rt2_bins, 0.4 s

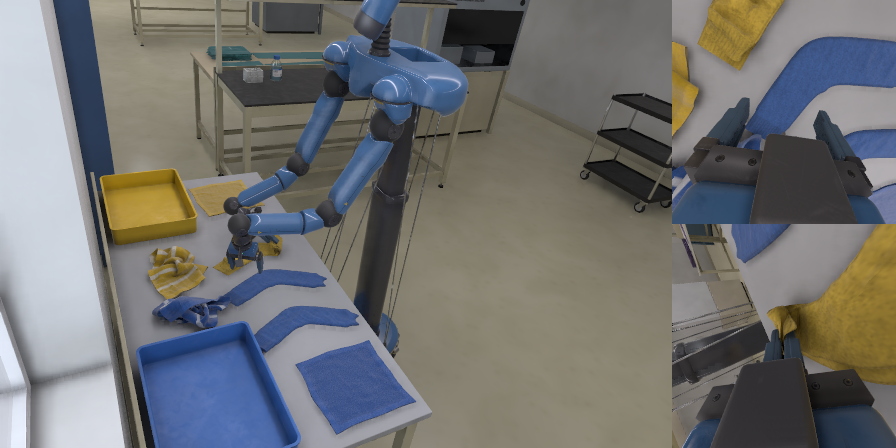R 366 -36 863, -66 48 -58, 55 -21 -81, 8. L 533 168 921, -17 -20 -96, -85 53 4, 94. Base. Camera 890 1556 2045, -38 -75 -54, -92 38 11

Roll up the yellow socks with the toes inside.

0 132 126 123 135 146 128 238 128 128 128 128 128 128 1 128 128 128
